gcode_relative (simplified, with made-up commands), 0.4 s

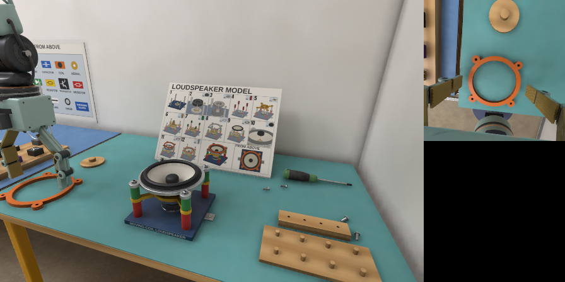R 490 57 28, -4 -2 -100, -1 -100 2, 176. Camera 96 -565 375, 89 27 -36, 30 -95 2

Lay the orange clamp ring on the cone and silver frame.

G91 G1 X-0.3 Y0.0 Z-8.7 A0.1 B0.2 C0.0 S176.0
